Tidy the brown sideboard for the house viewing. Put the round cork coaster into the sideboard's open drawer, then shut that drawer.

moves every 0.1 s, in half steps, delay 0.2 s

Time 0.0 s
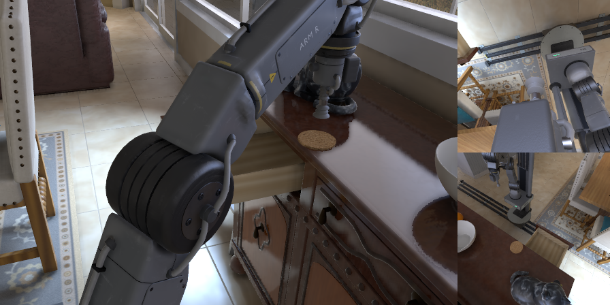C530 R537565393500600500535500406040e488561336

hold
B500503500
B500511500
B500522500
B500533500
B500542500
B500550500
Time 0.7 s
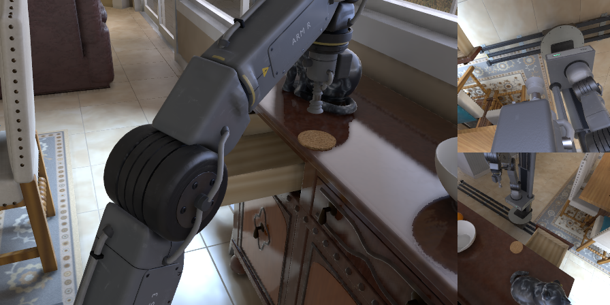C530 R535565399500600500535500406040e486561341

B500556500
B500561500
B500564500
B500565500
B499564500
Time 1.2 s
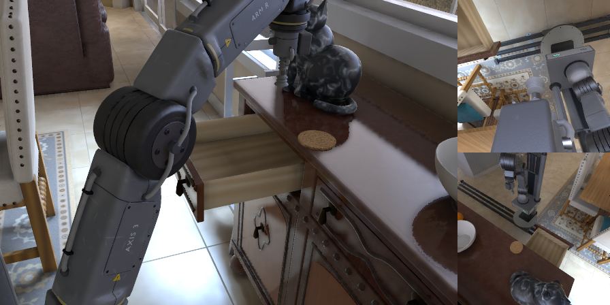C530 R524565427500600500535500406040e476561367

B499562500
B501558500
B500551499
B499544499
B500535500
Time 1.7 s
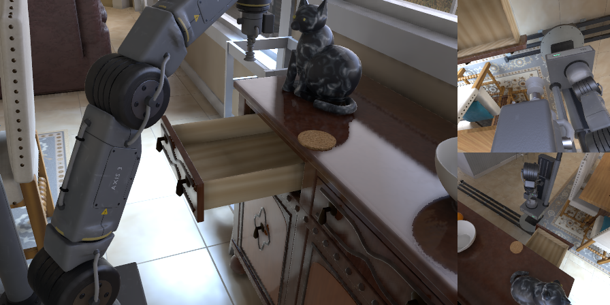C530 R512565459500600500535500406040e464561400

B500525500
B500515500
hold
hold
hold
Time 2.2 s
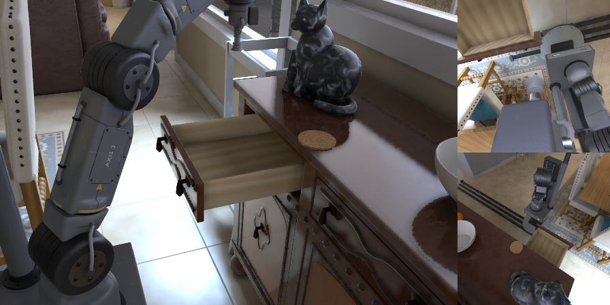C530 R507565473500600500535500406040e457561417

hold
hold
R509516502
R521534504
R534552506502500498500
R542564508
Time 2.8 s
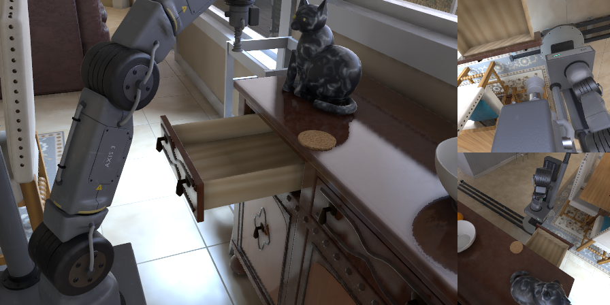C530 R507566473500600500535500406040e457561416

R553572512504500497500
R562578516503500495500
R567578517503500495500
R569574519503500495500
R571570521503500495500
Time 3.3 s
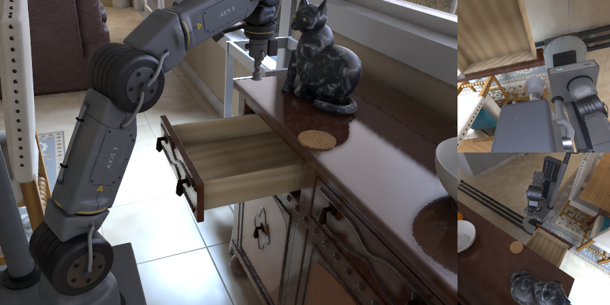C530 R520585476502600502535501406040e460562416

R574566522503500495500
R576566524503500495500
R574564524504500497500
R572558522504500497500
R565550522503500495500
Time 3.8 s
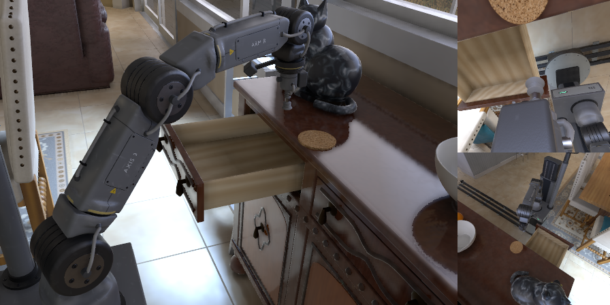C530 R541604481506600504535502406040e472570423

R553538518
R537526511
R519514504
hold
hold
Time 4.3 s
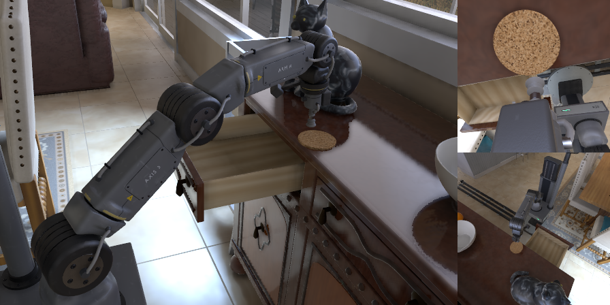C530 R557617486508599506535503407040e485585431

hold
hold
R507514507
R513528514500500500460
R515540515
R513542512
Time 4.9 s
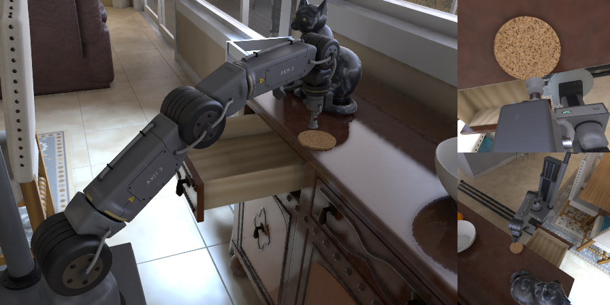C530 R558618487508599506535503407040e486587432

R509536506
R505524503
R502516502
R500514500
R500510500
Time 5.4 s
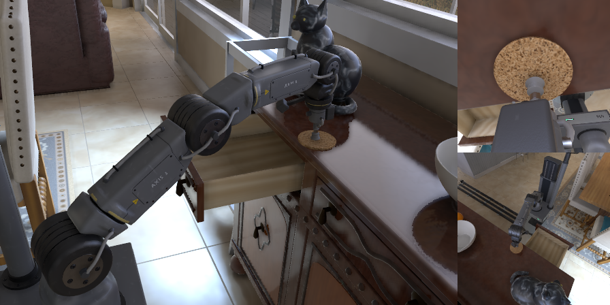C530 R561628490508599506535503407000e489591433

R500508500502500500500
R500502500
R500492500
R495474497
R490456492
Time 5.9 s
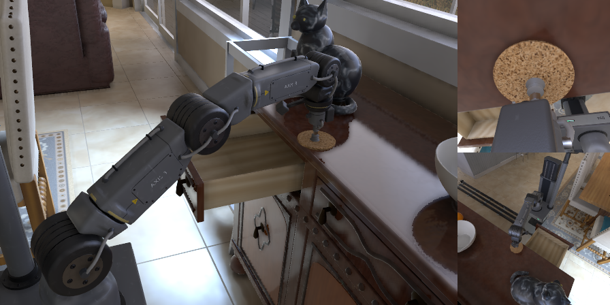C530 R561628490508599507535503407000e488590433

R486452489
R486460489
R491476494
R498494498
hold
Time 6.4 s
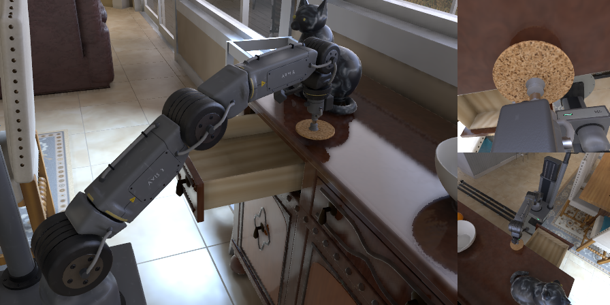C530 R558619487509599507535504407000e486586431

hold
R484500509
R462500524500496500500
R440498536498490500500
R425500545498484500500
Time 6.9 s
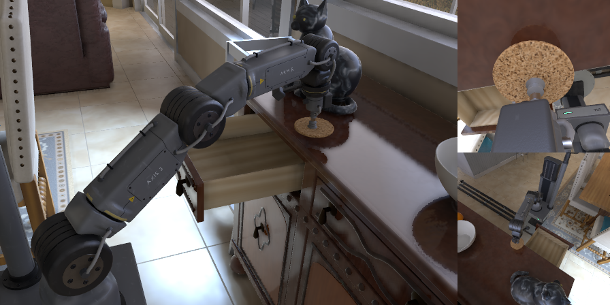C530 R556618488508599507535504407000e485585431

R414502552498482500500
R409508555498480500500
R411524554498478500500
R414540552498478502500
R427562545498478502500
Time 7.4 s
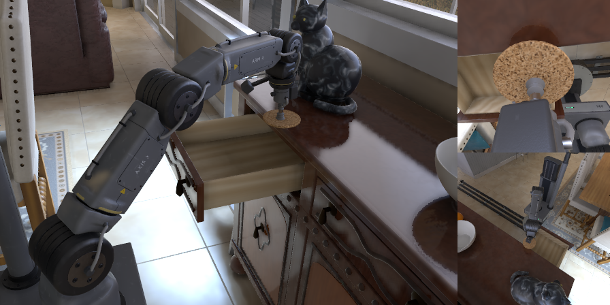C530 R536619501507600506549502413000e474577433

R440580536498478500500
R458594525498478500500
R473602516498480502500
R487606509498486502500
R496604503500492500500
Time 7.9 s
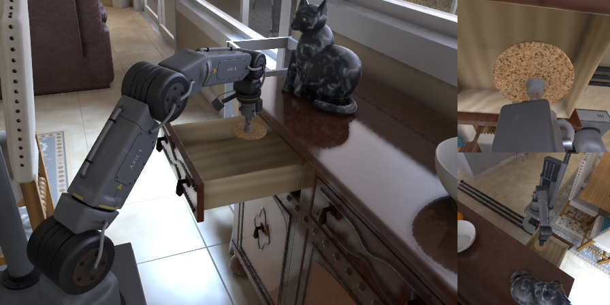C530 R517637512505600505566501425000e468576437

R500590500
R502572500
R500550500500500500500
R500534500
R500524500
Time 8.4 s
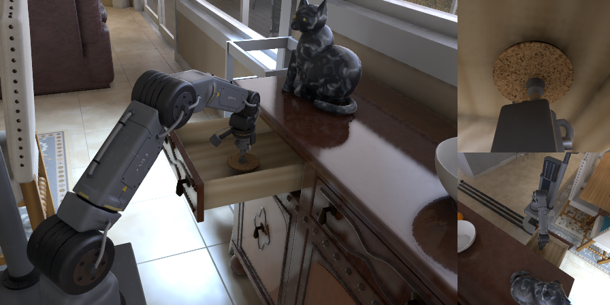C530 R516663513504600505571501430000e471582441

R500518500
hold
hold
R500504500500500500530
R500500500
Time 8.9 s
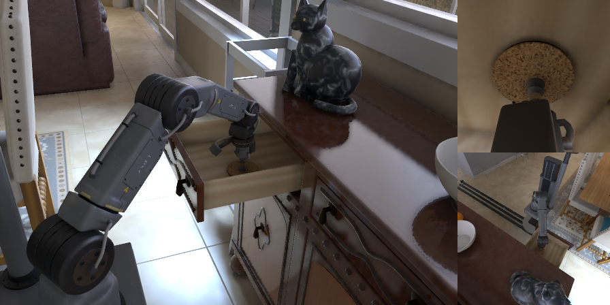C530 R515669513504600505571501430000e472584443

R500498500
R500492500
R500478498
R498462498
R493440497503500493500
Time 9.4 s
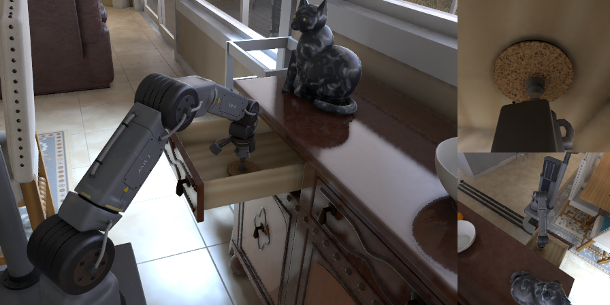C530 R515668513504600505571501430040e472584442

R491422498505500485500
R485418495507500476500
R477422496510500469500
R466426492511502465500
R455436491513502465500
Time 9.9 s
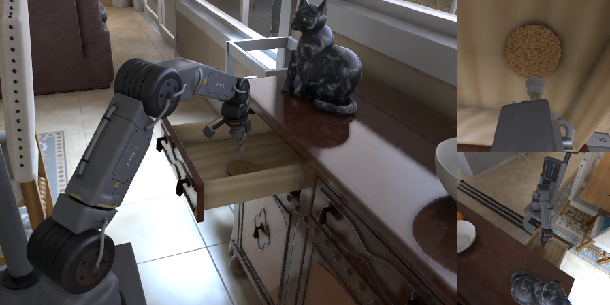C530 R513649512518598510571494430040e464574437

R443448489514500467500
R432460487512500467500
R426476486509502466500
R422488487511502465500
R420496487511502465500
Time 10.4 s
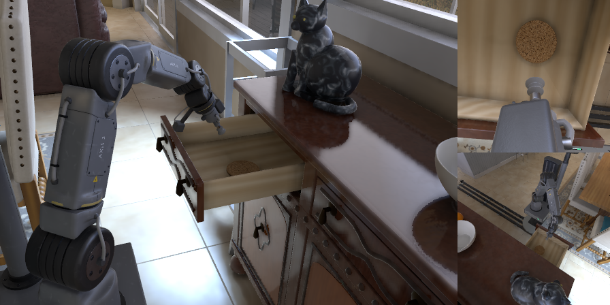C530 R497634509549585521566480428040e445561425

R420498487511502465500
R420500487511500465500
R422500485513500465500
R422502487514502467500
R422506489514502467500
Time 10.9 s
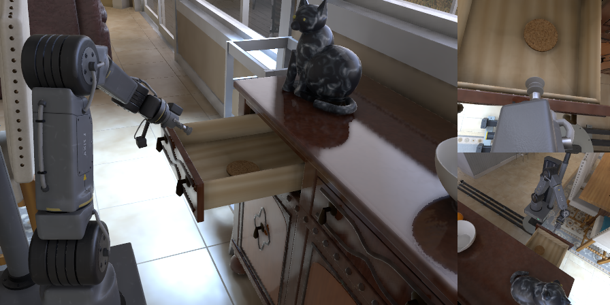C530 R475634506573561529557467425040e433557418

R429524490511502465500
R441544489511502465500
R466564494512500467500
R492572500511500471500
R518558507507500482500
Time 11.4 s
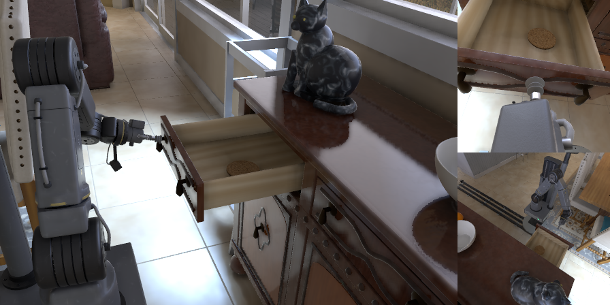C530 R456640503589530534544460420040e424561425

R531534512504500491500
R524514507
hold
R502500500
hold
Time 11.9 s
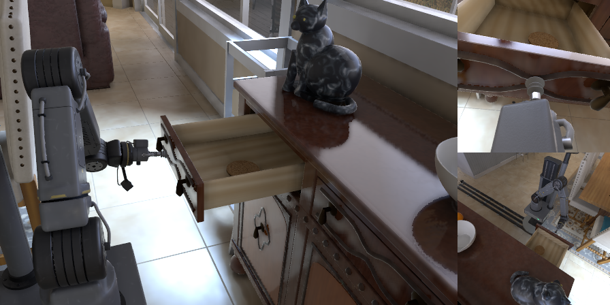C530 R460651504592517535539459418040e420570439

hold
hold
R513500506
R527500511
R533500514
R533500514
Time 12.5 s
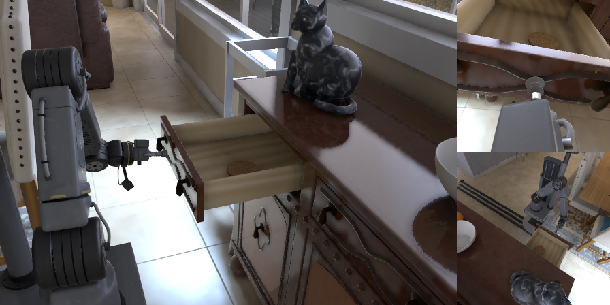C530 R462651505592518535539459418040e420570440

R535500513
R538500515
R555498520
R577496528
R593496535e525514522
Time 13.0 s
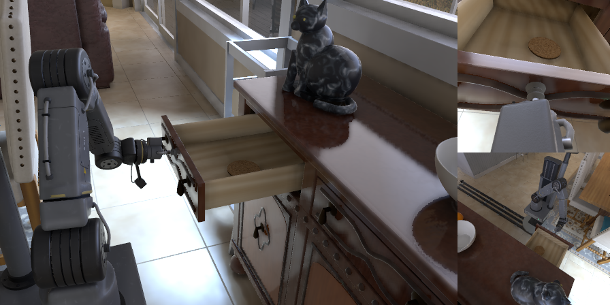C530 R470652508592518535539458418040e423571442

R603498539
R608498540
R608496540
R608496540
R608496540
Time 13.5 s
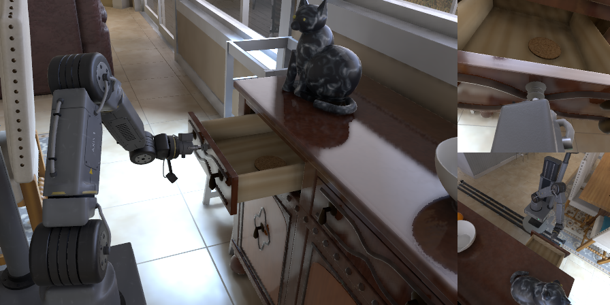C530 R493652517592517535539458418040e431575448

R607496538
R605496538
R601496537
R594496534e539540523
R576498526
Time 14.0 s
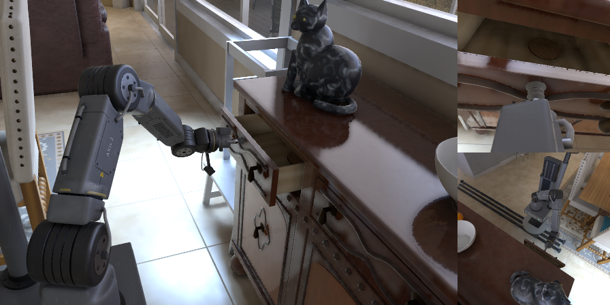C530 R520652527592517535539458418040e443583455

R559498519500500500500
R544498514
R534498509
R528498509
R528498507
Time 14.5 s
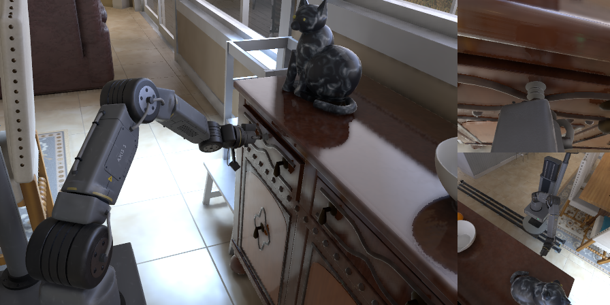C530 R537651534592517535539458418040e450592459

R522498506
hold
hold
R502498498
R482498489
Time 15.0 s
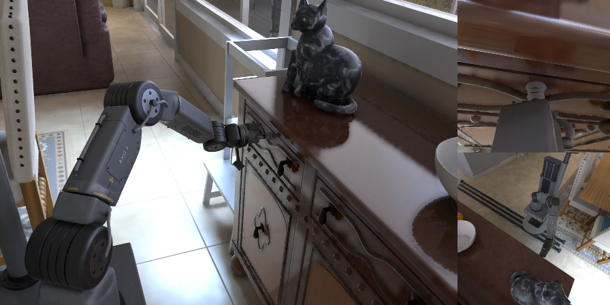C530 R539652535592517535539458418040e452593459

R453498479
R431500473
R426500474
R434500474
R447500480
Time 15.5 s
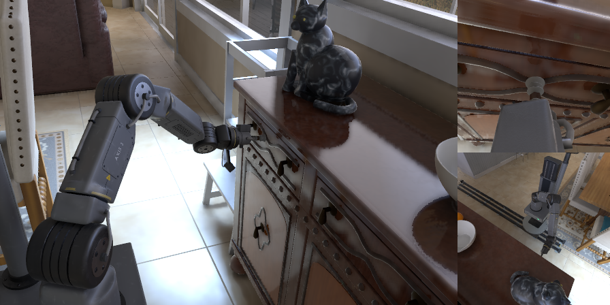C530 R530651531592517535539458418040e447587457

R462500485
R480500494
hold
hold
R500500500
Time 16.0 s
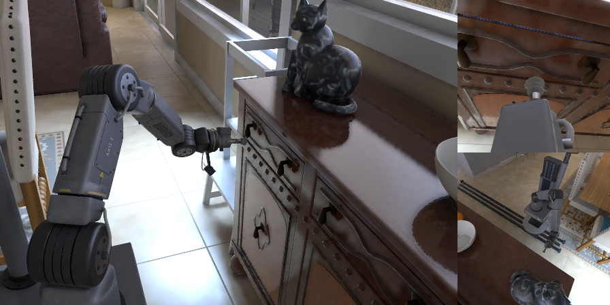C530 R517651526592517535539458418040e441582454

hold
hold
hold
hold
hold
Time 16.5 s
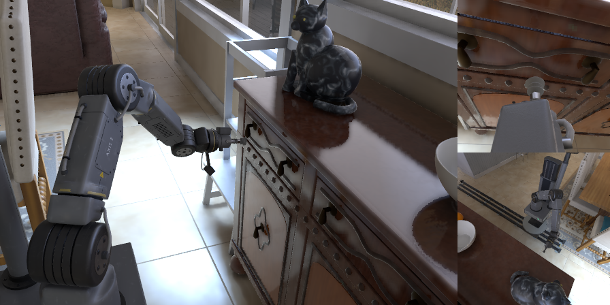C530 R517651526592517535539458418040e441582454

hold
hold
hold
hold
hold
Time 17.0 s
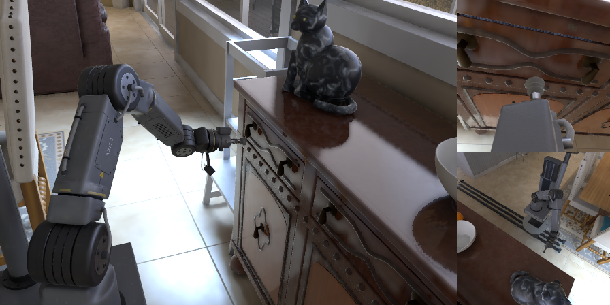C530 R517651526592517535539458418040e441582454

done
